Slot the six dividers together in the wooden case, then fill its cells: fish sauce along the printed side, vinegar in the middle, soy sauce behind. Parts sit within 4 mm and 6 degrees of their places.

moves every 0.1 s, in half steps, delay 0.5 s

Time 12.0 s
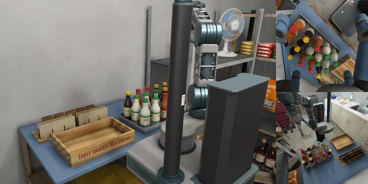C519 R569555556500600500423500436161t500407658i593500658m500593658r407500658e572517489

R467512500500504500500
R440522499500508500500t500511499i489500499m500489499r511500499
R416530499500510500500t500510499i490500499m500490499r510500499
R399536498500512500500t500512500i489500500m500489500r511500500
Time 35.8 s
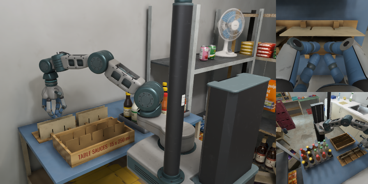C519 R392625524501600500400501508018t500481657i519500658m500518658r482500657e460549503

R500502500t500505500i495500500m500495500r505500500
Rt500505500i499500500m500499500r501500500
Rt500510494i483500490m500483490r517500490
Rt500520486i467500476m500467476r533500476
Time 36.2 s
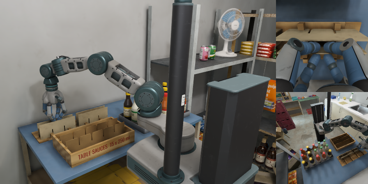C519 R392630524500600500400500508015t500483657i517500658m500516658r484500657e459550503

R500498500t500528478i457500462m500457462r542500462
R500486500t500526480i459500464m500459464r541500464
R500470500t500525481i460500465r540500465
R500444500t500525482
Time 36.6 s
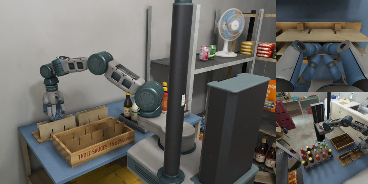C519 R392630524500600500400500508008t500487658i514500658m500514658r486500658e459551503

R500420500
R506408493
R515412483
R528440472e532464488
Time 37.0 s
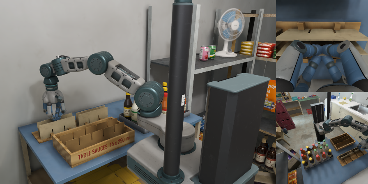C519 R392629524500600500400500508003t500489655i511500656m500511656r489500656e459550503

R538470458500502500500e544460489
R548490453500506500500
R549500449498514499500
R544504452499534498500
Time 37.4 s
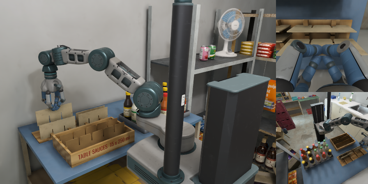C519 R393612523500600500400500508003t500489655i511500656m500511656r489500656e461546502

R538504456499552498500
R537502460497560497500
R537502460497562497500
R537502462499562498500
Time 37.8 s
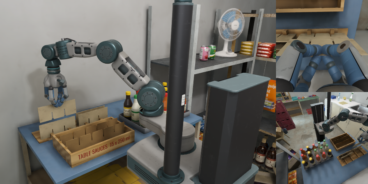C519 R401606514499600501401499511003t500489655i511500656m500511656r489500656e470537499

R535502460499562498500
R537502460497562495500
R537502460497562495500
R535502462499562496500
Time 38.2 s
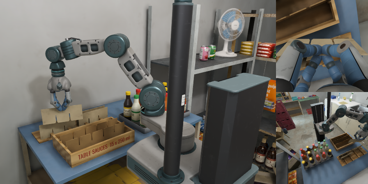C519 R410607505501600499412501547003t500489655i511500656m500511656r489500656e479530495

R537502462499562496500
R537504460497562495500
R535502462498560493500
R529502468500550494500
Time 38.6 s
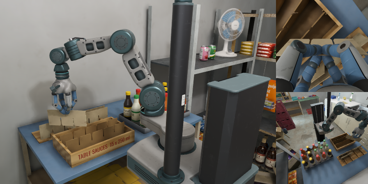C519 R418607496502600498442503582003t500489655i511500656m500511656r489500656e485525492

R523502477499538496500
R514500487499522498500
hold
hold
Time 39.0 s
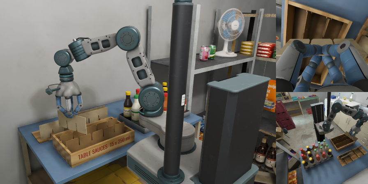C519 R426608488504600496485505599003t500489655i511500656m500511656r489500656e491521489

hold
R500506500502498499500
R499512498504498499500
R499522498
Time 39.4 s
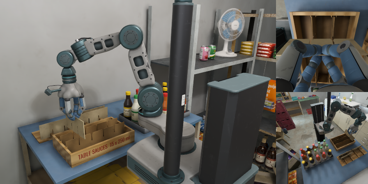C519 R430608484505600494509505599003t500489655i511500656m500511656r489500656e494520487

R500528500
R499530502t500524483i461501466r540501465
R500528500
R498518501
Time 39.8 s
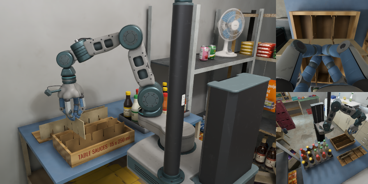C519 R430609484506600495508504600003t500489655i511500656m500511656r489500656e494520487

R497508505
R497504503502500501500
R500506500503500503500
R503510497505500505500
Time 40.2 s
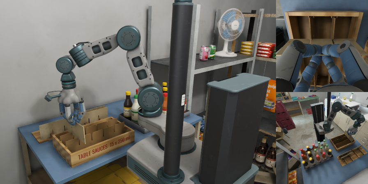C519 R429615484506600496508503600003t500489655i511500656m500511656r489500656e492521487

R505512497507500506500
R505514495509500506500
R503514495507500506500i461501466m500459464r540501465
R502508499i461501466r540501465
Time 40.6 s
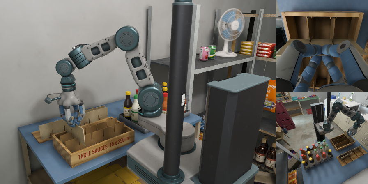C519 R429617484506600497508503600003t500489655i511500656m500511656r489500656e490521487

Ri461501466r540501465
Ri461501466r540501465
Ri460501466r540501465
R500502500i460501466r540501465
